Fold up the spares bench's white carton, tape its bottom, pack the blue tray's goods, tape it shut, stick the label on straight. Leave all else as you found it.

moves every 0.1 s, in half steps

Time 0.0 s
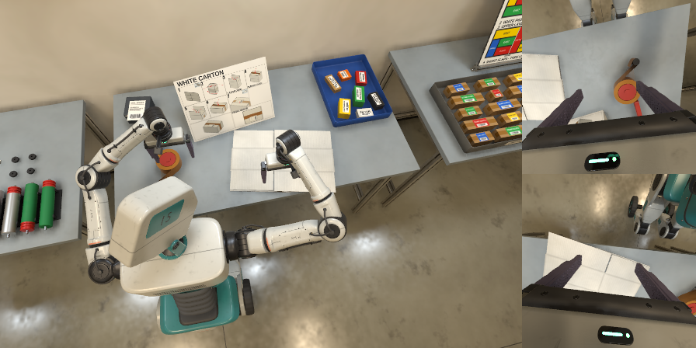C566 R525766368500600500402500482128e562733312 L419770391500600500402500482128e362734353

hold
R500496500 L500496500
R500488500e500488500 L500488500e500488500
R500478500e500478500 L500478500e498476501
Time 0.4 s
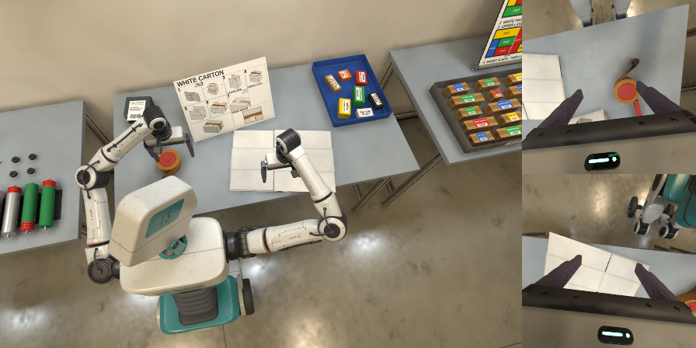C566 R525764368500600500402500482128e562732312 L419768391500600500402500482128e362733353

R500468500e502468499 L500468500e498466501
R500458500e500460500 L500458500e500460500
R500450500e498452499 L500450500e504454499
R500448500e496450499 L500448500e504454499
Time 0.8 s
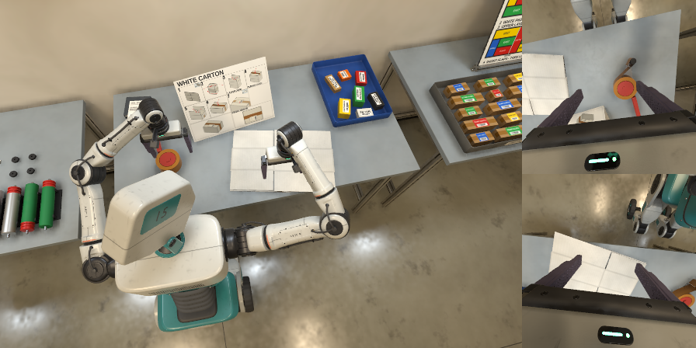C566 R525754368500600500402500482128e561723312 L419758391500600500402500482128e363724353

R500454500e498456501 L500454500e502456499
R500460500e500460500 L500460500e500460500
R500462500e500460500 L500460500e500460500
R500458500e500458500 L500458500e500458500
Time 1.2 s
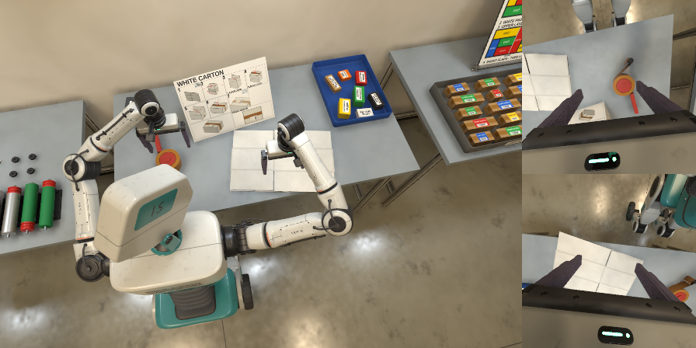C566 R525744368500600500402500482128e561713312 L419748391500600500402500482128e363715353

R500458500e500458500 L500458500e500458500
R500462500e500460500 L500462500e498460501
R500462500e500460500 L500462500e498460501
R500460500e500460500 L500460500e500460500
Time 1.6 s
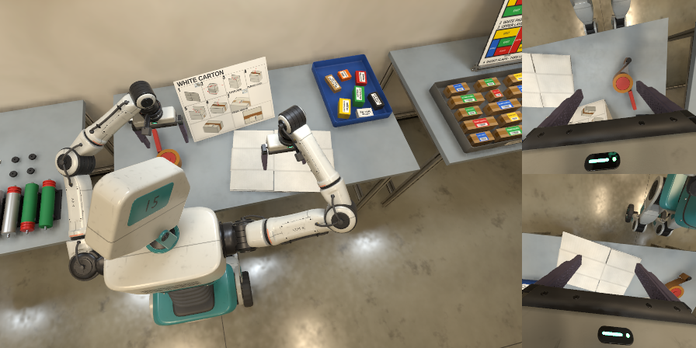C566 R525735368500600500402500482128e561704312 L419739391500600500402500482128e363706353

R500460500e500460500 L500460500e500460500
R500458500e500460500 L500460500e500460500
R500458500e500460500 L500460500e500460500
R500462500e500462500 L500460500e500460500
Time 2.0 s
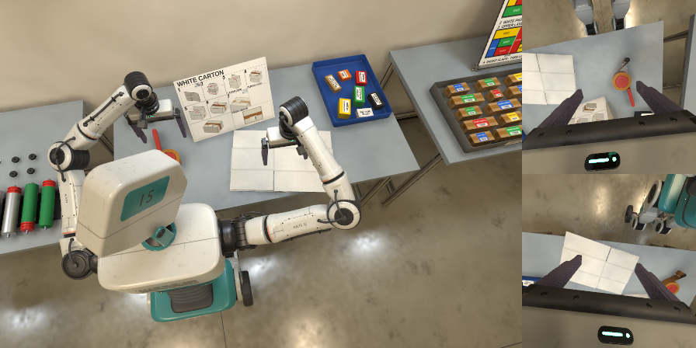C566 R525726368500600500402500482128e561695312 L419730391500600500402500482128e363697353

R500464500e500462500 L500462500e500462500
R500464500e500462500 L500464500e500462500
R500466500e502466501 L500468500e498464501
R500476500e505474503 L500476500e495470503
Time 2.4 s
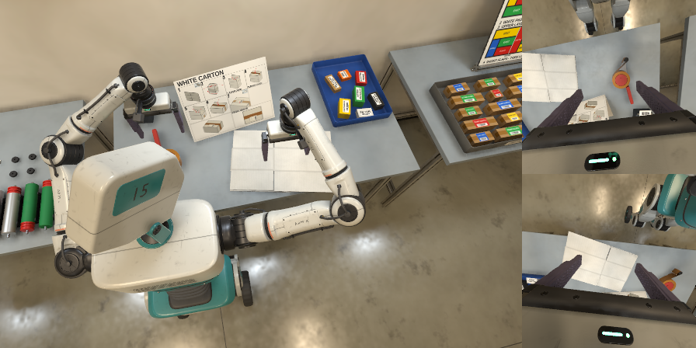C566 R525718368500600500402500482128e561687312 L419722391500600500402500482128e363688353

R500488500 L500488500e497484503
R500498500
hold
hold
hold
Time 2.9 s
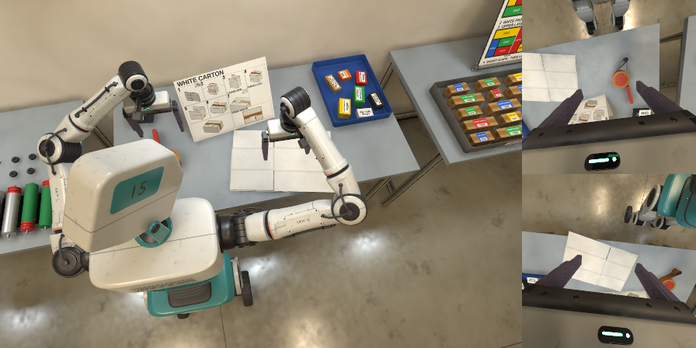C566 R525718368500600500402500482128e562685312 L419722391500600500402500482128e362686353

R500496500 L500500500
R500480500
R500466500e483466490
R498474501
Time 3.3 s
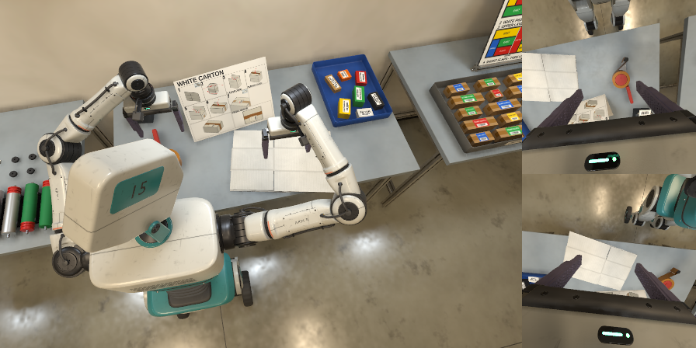C566 R525714368500600500402500482128e560681312 L419722391500600500402500482128e362686353

hold
hold
hold
hold
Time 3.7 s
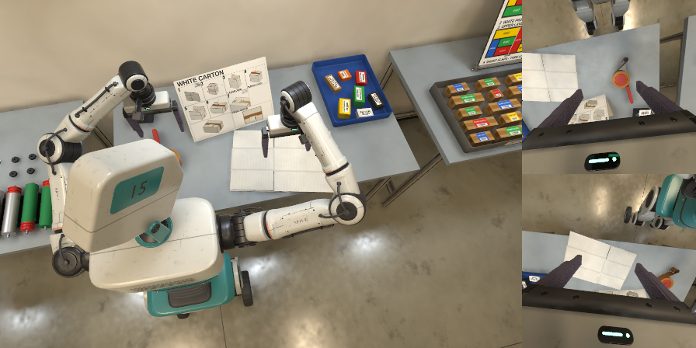C566 R525713368500600500402500482128e559680311 L419722391500600500402500482128e362686353

R500500500501502502500
R502506506502504506500
R501512512503508512500
R500520516504510515500e516530498
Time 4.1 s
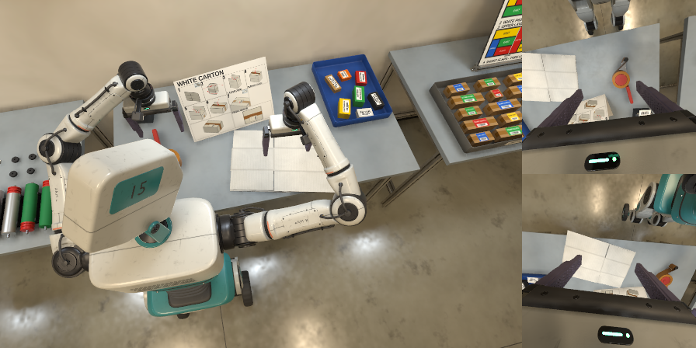C566 R525714369495600501401496486128e561683311 L419722391500600500402500482128e362686353

R498526523506514521500e518538497
R493530529505518528500e523552500
R487536537504518532500e523562510
R477540545503518534500e522570519
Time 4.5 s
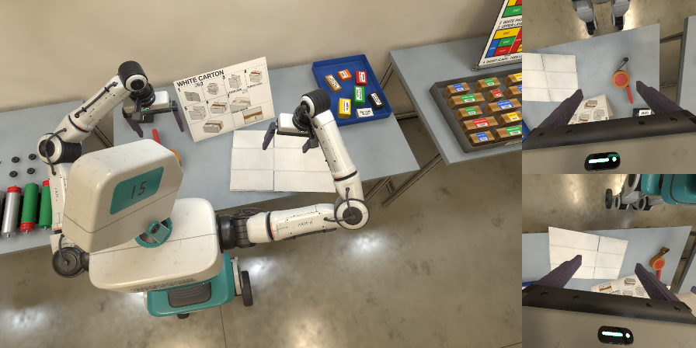C566 R523721376476597507403476497128e566694312 L419722391500600500402500482128e362686353

R464542553502520539500e517576526
R449540559501518541500e513584534
R434536563499516542500e507584548
R417532568496514540500e496584561
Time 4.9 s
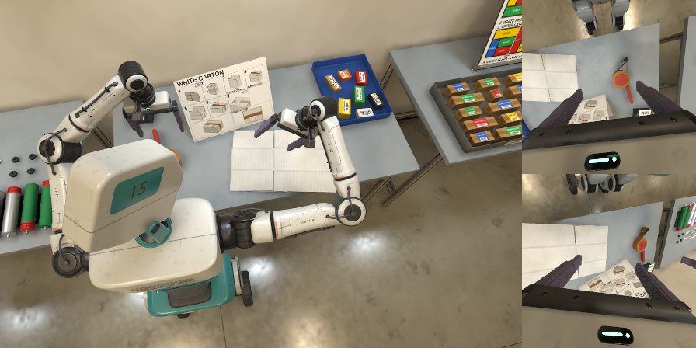C566 R513730388448585512416447510128e568712320 L419722391500600500402500482128e362686353

R396524569494510539500e484578573 Le500500500
R380520563489506538500e473568578
R375520550485502529500e465550580
R388536530478502512500e463530572
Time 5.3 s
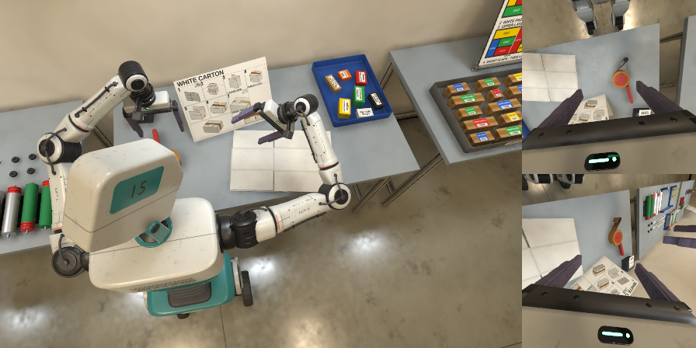C566 R487735402428569508433428520128e563728338 L419722391500600500402500482128e362686353

R414550511474502497500e465516561
R437564496474502486500e471504547
R454570490474502480500e472496543
R465566486477502475500e472492541
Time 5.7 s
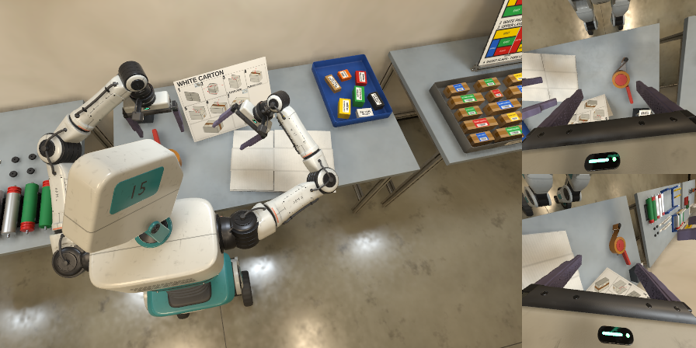C566 R472749402434575494428440534128e555729350 L419722391500600500402500482128e362686353

R472560487481502474500e474486536
R477554485485502475500e474486534
R484548488487504474500e477484529
R489542490489504476500e476486527
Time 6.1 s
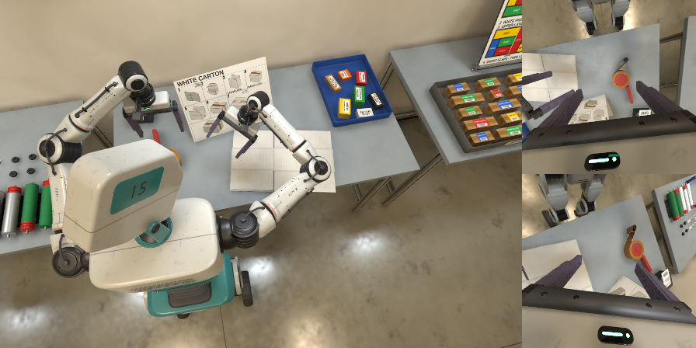C566 R466761399450585484419460543128e549726358 L419722391500600500402500482128e362686353

R494534493492502479500e482486519
R498526494495502483500e484488517
R500520494496502486500e490488511
R499514496497502490500 L500500500
